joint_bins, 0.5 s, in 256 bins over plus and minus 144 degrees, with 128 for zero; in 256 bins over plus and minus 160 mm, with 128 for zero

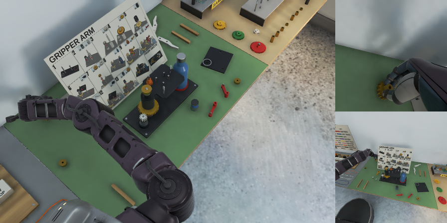R joints 81 17 -114 39 65 -56 85, 683 -226 23, 0 0 -100, 72 -69 0, 7, tips 12 29 104, 20 48 105, 5 49 105, -8 34 51, -18 33 46. Torso joints 609. Base. Camera -42 5 1022, 31 -43 -85, -81 -59 0

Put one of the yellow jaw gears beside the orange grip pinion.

140 139 125 154 127 125 130 0 128 128 128 128 129 128 128 128 128 128 128 127 128 129 128 128 128 128 128
